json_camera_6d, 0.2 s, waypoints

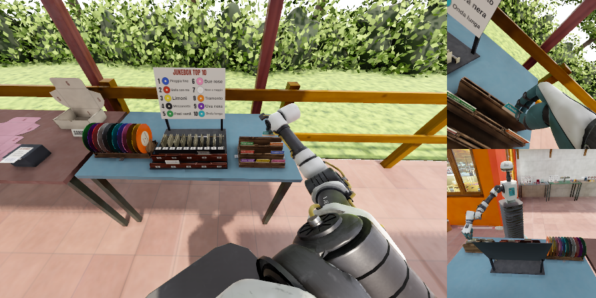R 258 -97 834, 1 65 76, 0 -76 65, 0, tips 15 41 124, 24 53 125, 6 53 126, -10 40 59, -21 40 53. Base. Head -32 43. Camera 680, 1 -71 -70
{"arm": {"position": [0.258, -0.097, 0.834], "rotation": [-1.000, 0.005, 0.012, 0.004, -0.758, 0.652], "gripper": 0.000, "thumb": [0.015, 0.041, 0.124], "index": [0.024, 0.053, 0.125], "middle": [0.006, 0.053, 0.126], "ring": [-0.010, 0.040, 0.059], "little": [-0.021, 0.040, 0.053]}, "base": [0.000, 0.000, 0.000], "head": [-0.550, 0.751]}

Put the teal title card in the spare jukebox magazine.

{"arm": {"position": [0.201, -0.076, 0.820], "rotation": [-0.999, 0.023, 0.030, 0.002, -0.758, 0.653], "gripper": 0.000, "thumb": [0.016, 0.050, 0.120], "index": [0.023, 0.048, 0.123], "middle": [0.006, 0.048, 0.123], "ring": [-0.010, 0.041, 0.057], "little": [-0.021, 0.040, 0.052]}, "base": [0.000, 0.000, 0.000], "head": [-0.550, 0.751]}
